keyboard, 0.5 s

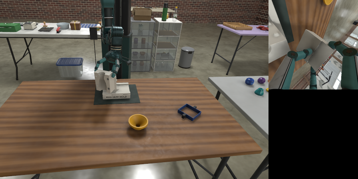R -129 440 822, -27 64 -72, -28 -77 -57, 70, tips 0 -13 153, 50 29 153, -51 29 153. Base. Camera 623, 2 54 84, 100 -5 0

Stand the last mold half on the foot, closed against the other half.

> d107 f5 w24 k1 e28 l1 x15
